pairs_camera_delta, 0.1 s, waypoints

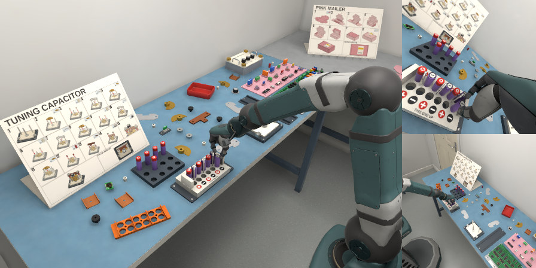R 59 63 1096, -4 80 60, -60 -50 63, 12, tips 15 27 124, 16 64 125, 6 45 64. Base. Camera 797, 3 -80 -60

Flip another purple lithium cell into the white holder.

position x=-5 y=-8 z=-6 rotation rx=+0.0 ry=+0.4 rz=-0.7 grip=+1 thumb thumb_x=+0 thumb_y=+0 thumb_z=+0 index index_x=-1 index_y=+3 index_z=+0 middle middle_x=+0 middle_y=+0 middle_z=+0
